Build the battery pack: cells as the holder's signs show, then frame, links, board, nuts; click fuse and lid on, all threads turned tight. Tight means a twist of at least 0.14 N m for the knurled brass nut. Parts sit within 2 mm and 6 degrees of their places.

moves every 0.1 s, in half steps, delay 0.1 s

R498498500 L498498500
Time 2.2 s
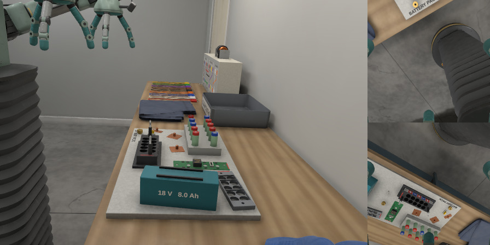C518 R422513428500600500491500600142t500418647i571541647m429541647e422478362 L438515492500600500509500400142t500582647i571459647m429459647e408470554

B503501505
B511504517
B521509534
B531514550
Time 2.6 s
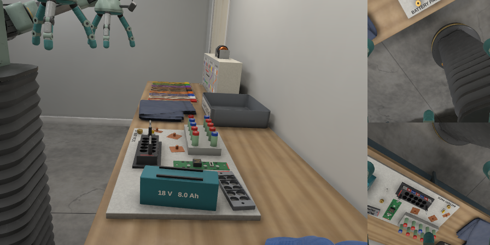C518 R424513431500600501488499599142t500418647i571541647m429541647e426478365 L438514496500600501512500401142t500582647i571459647m429459647e408470556

B539517562
B544520569
B545520571
B542520569
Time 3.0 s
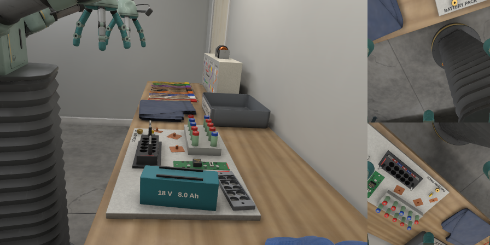C518 R445513459499600500470500595142t500418647i571541647m429541647e454478391 L447515526499600500530500405142t500582647i571459647m429459647e404470576

L485492494 B537517561
B530514549
B521509534
B510504517
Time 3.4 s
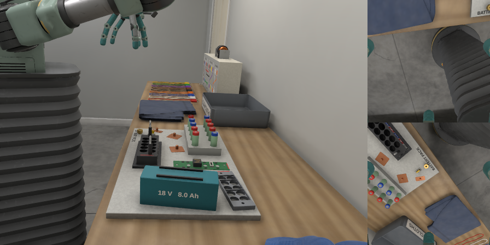C518 R455513486500600500455500589142t500418647i571541647m429541647e478478422 L446515552500600500545500411142t500582647i571459647m429459647e396469597

hold
hold
hold
hold
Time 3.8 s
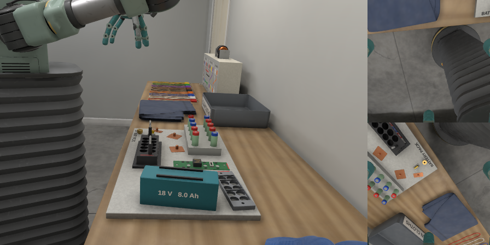C518 R456513488500600500454500589142t500418647i571541647m429541647e482478428 L445514553500600500547500412142t500582647i571459647m429459647e394469600

hold
hold
hold
hold
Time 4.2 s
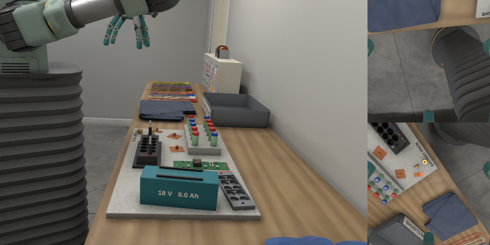C518 R457513489500600500454500589142t500418647i571541647m429541647e482478428 L446515554500600500547500412142t500582647i571459647m429459647e395470600

R493496495
hold
hold
E495501
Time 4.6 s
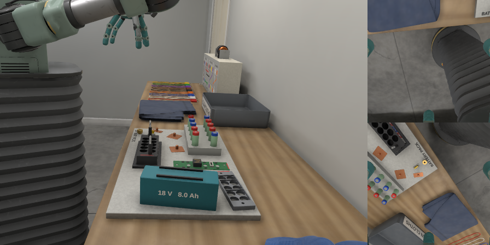C518 R456513488500600500454500589142t500418647i571541647m429541647e482478428 L446514554500600500547500412142t500582647i571459647m429459647e394470600

E475503
E444507
E409511
E382515
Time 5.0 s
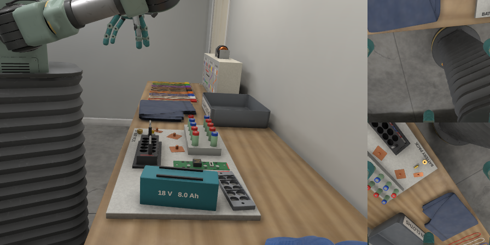C518 R456513488500600500454500589142t500418647i571541647m429541647e482478428 L446515554500600500547500412142t500582647i571459647m429459647e395470600

E368517
E370516
E389514
E421510
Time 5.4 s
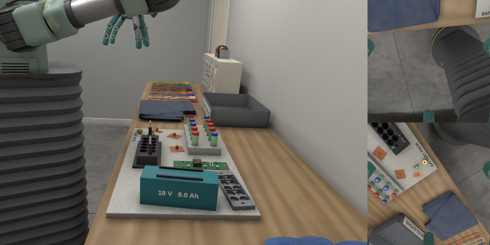C518 R456513488500600500454500589142t500418647i571541647m429541647e482478428 L446515554500600500547500412142t500582647i571459647m429459647e395470600

hold
hold
hold
hold
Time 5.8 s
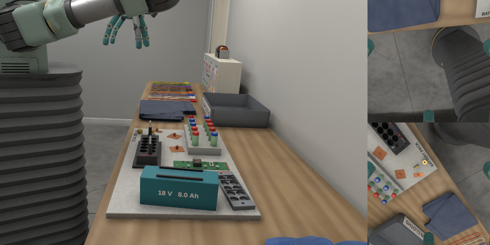C518 R456513488500600500454500589142t500418647i571541647m429541647e482478428 L446515554500600500547500412142t500582647i571459647m429459647e395470600

hold
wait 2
R513502494t500508500i493496500m507496500
R530508488500498500500t500512500i490494500m510494500
R553528480t500511500i490494500m510494500
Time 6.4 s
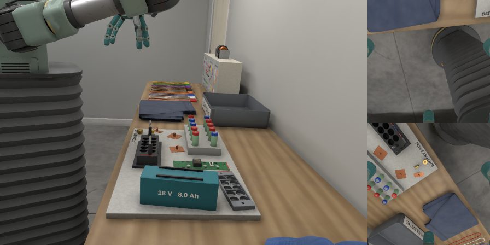C518 R458513488500600500453500588138t500423647i567538647m433538647e482478427 L446515554500600500547500412142t500582647i571459647m429459647e395470600

R566550476500496500500t500508499i491495499m509495499
R577568471t500506500i491495500m509495500
R581574469500496500500t500505500i491495500m509495500
R583574470t500506500i490494500m510494500
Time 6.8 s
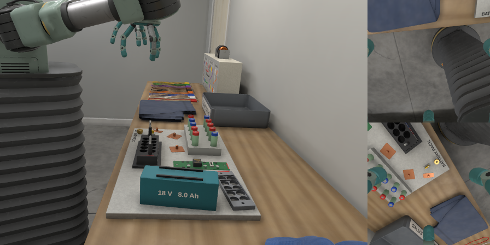C518 R470523483499600500452500588112t500434647i554531647m446531647e482483419 L446515554500600500547500412142t500582647i571459647m429459647e395470600

R581576471501496497500t500507500i490494500m510494500
R581576471501496497500t500508500i490494500m510494500
R581576471499496498500t500508500i490494500m510494500
R581574471499496498500t500508500i490494500m510494500
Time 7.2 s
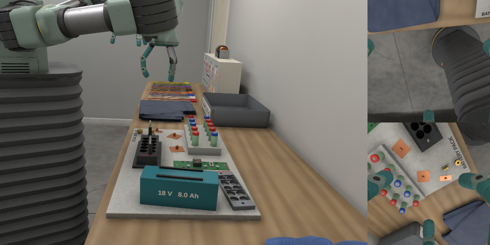C518 R486537478499600500449499586088t500443647i543525647m457525647e481492410 L446515554500600500547500412142t500582647i571459647m429459647e395470600

R581574471499496498500t500508500i490494500m510494500
R580576472t500508500i489494500m511494500
R578578472501496497500t500511500i489494500m511494500
R571584476t500512500i489494500m511494500
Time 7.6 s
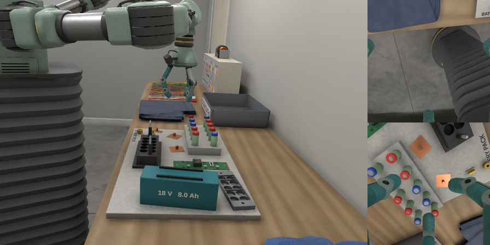C518 R501552473499600500448500585062t500453647i530518647m469518647e481499406 L446515554500600500547500412142t500582647i571459647m429459647e394470600

R559584480501496497500t500512500i495497500m505497500
R539576485500496500500t500512500i495497500m505497500
R521562492t500513500i496498500m504498500
R506536499t500503499i494497498m506497498
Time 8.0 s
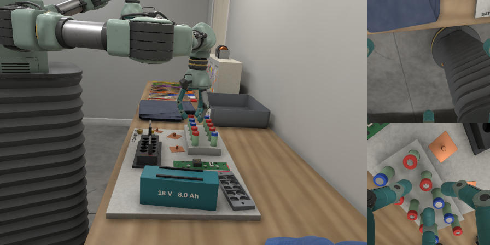C518 R512567469499600500445499584040t500469647i522513647m478513647e481507405 L446515554500600500547500412142t500582647i571459647m429459647e394470600

R498514501t500513495i481489491m519489491
Rt500503499i497498499m503498499
Rt500512496i489493494m511493494
Rt500497502i510505504m491505504
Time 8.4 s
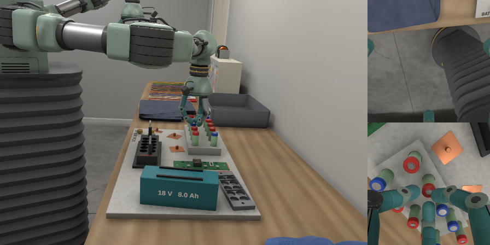C518 R512570469499600500445500584016t500478644i512507643m488507643e481509405 L446515554500600500547500412142t500582647i571459647m429459647e394470600

Rt500498503
hold
R496494502t500499501i504503502
R495494503m498501501
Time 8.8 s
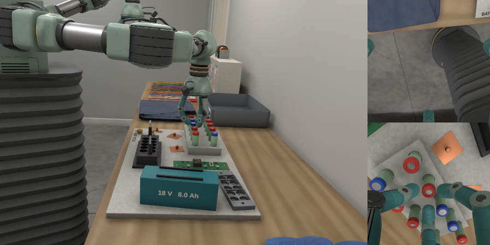C518 R512570469499600500445500584028t500477647i519511646m482510646e481509405 L446515554500600500547500412142t500582647i571459647m429459647e394470600

hold
hold
hold
R497504499
R499514498
